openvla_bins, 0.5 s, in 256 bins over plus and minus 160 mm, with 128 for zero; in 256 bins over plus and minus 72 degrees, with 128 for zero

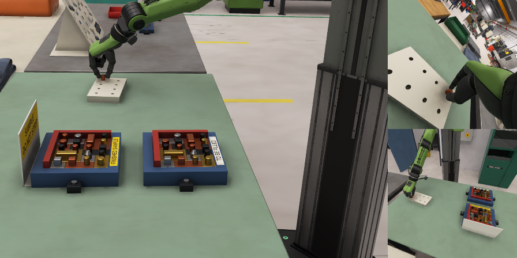R -289 -175 1703, -4 79 61, -100 -1 -5, 3, tips 15 33 125, 16 59 126, 6 43 74, -10 40 66. Base. Camera 558, 4 -92 -39

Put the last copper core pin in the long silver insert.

128 129 129 128 128 128 1 129 138 124 130 117 123 128 128 126 128 128 126 128 128 128
